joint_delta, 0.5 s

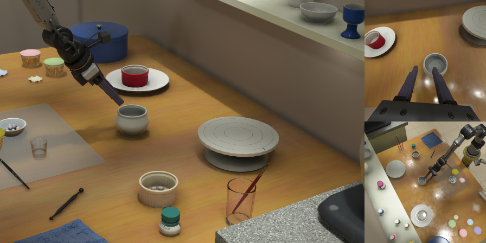R joints -22 21 35 95 -7 -11 -162, 510 215 851, 58 26 -77, 24 -96 -15, 38. Camera 374 -1234 1489, 19 88 -44, 98 -19 4

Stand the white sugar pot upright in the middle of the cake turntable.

R498558500446510496491500
